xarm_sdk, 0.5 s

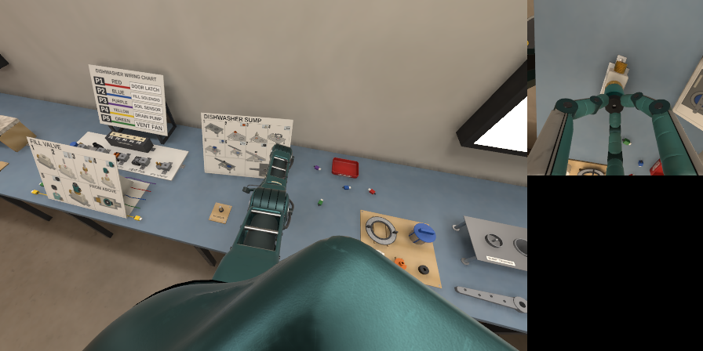R 331 -386 939, 1 -2 -100, 28 -96 2, 19, tips 0 -19 151, 15 9 151, -14 8 152. Base. Head -49 54. Camera 78 -56 1718, 38 -43 -81, -75 -66 0
arm.set_servo_cartesian([331.1, -386.2, 939.3, 178.9, -0.3, 16.0])
arm.set_gripper_position(111)
arm.move_thumb(0.0, -19.4, 151.2)
arm.move_index(15.5, 8.9, 151.1)
arm.move_middle(-14.5, 8.3, 151.6)
base.move(0.0, 0.0, 0.0)
head.move(-48.6, 54.5)

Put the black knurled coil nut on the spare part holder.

arm.set_servo_cartesian([330.3, -384.8, 940.1, 179.2, 0.0, 75.9])
arm.set_gripper_position(117)
arm.move_thumb(0.0, 9.9, 132.8)
arm.move_index(-18.4, -11.0, 122.3)
arm.move_middle(20.6, -12.1, 121.3)
base.move(-0.1, 0.0, 0.0)
